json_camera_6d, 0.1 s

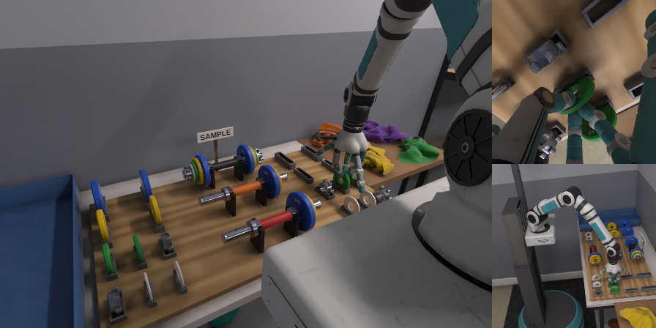R 314 27 917, -1 87 50, 88 -22 41, 7, tips 0 -10 146, 106 -34 134, 6 10 146, -6 10 145, -105 -34 136. Base. Camera 561, 1 -87 -50
{"arm": {"position": [0.314, 0.027, 0.917], "rotation": [-0.469, -0.445, 0.763, 0.883, -0.223, 0.413], "gripper": 0.007, "thumb": [0.000, -0.010, 0.146], "index": [0.106, -0.034, 0.134], "middle": [0.006, 0.010, 0.146], "ring": [-0.006, 0.010, 0.145], "little": [-0.105, -0.034, 0.136]}, "base": [0.000, 0.000, 0.000]}

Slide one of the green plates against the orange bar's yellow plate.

{"arm": {"position": [0.314, 0.020, 0.913], "rotation": [-0.469, -0.445, 0.762, 0.883, -0.224, 0.413], "gripper": 0.016, "thumb": [0.000, 0.020, 0.122], "index": [0.100, -0.032, 0.138], "middle": [-0.008, -0.013, 0.126], "ring": [0.007, -0.012, 0.127], "little": [-0.099, -0.032, 0.140]}, "base": [0.000, 0.000, 0.000]}
